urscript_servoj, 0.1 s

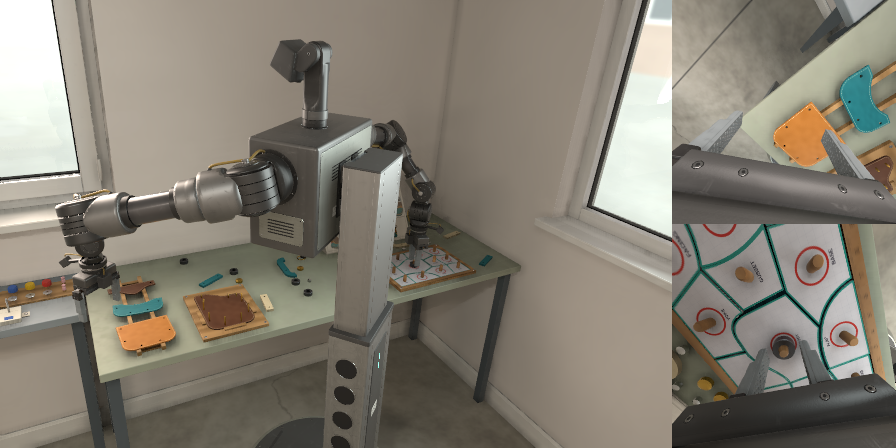R joints -11 82 -119 88 40 -7 51, -108 -630 41, 0 0 -100, -63 78 0, 43. L joints 75 27 -97 70 -73 -8 133, 577 258 132, 0 0 -100, 0 -100 0, 110. Torso joints 840. Base. Camera -482 1143 970, 34 -85 -41, -92 -39 5
servoj([-0.1874, 1.4242, -2.0771, 1.5401, 0.6952, -0.1215, 0.8836]) # right
rq_move(155) # right
servoj([1.3074, 0.4668, -1.6899, 1.2272, -1.2677, -0.1410, 2.3239]) # left
rq_move(0) # left
set_torso([0.840])
set_base([0.000, 0.000, 0.0000])

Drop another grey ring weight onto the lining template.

servoj([-0.1578, 1.5327, -2.0567, 1.7184, 0.6599, -0.1527, 0.8074]) # right
rq_move(140) # right
servoj([1.3071, 0.4667, -1.6902, 1.2248, -1.2669, -0.1398, 2.3217]) # left
set_base([0.000, 0.000, 0.0002])
